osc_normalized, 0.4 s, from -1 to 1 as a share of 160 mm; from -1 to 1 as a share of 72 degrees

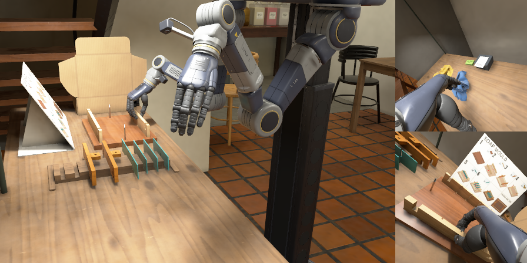R 251 -558 825, 1 -1 -100, 97 -25 1, 8, tips 15 34 124, 23 56 125, 9 56 125, -9 40 58, -21 39 54. L 553 197 1072, 9 -12 -99, -74 -67 2, 96, tips 15 12 123, 21 -106 124, 4 -106 125, -13 -107 122, -28 -104 102. Base. Camera 1014 843 1328, -58 -74 -34, -80 61 3

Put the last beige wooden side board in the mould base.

[0.001, 0.001, -0.004, 0.000, 0.000, 0.000, 0.58, -0.005, -0.049, 0.002, 0.002, 0.056, 0.001, 0.000, 0.063, 0.002, 0.001, -0.001, 0.015, 0.000, 0.000, 0.000, 0.000, 0.000, 0.000, 0.000, 0.000, 0.000, -1.00, 0.000, 0.000, 0.000, 0.000, 0.000, 0.000, 0.000, 0.000, 0.000, 0.000, 0.000, 0.000, 0.000, 0.000, 0.000, 0.000, 0.000, 0.000]
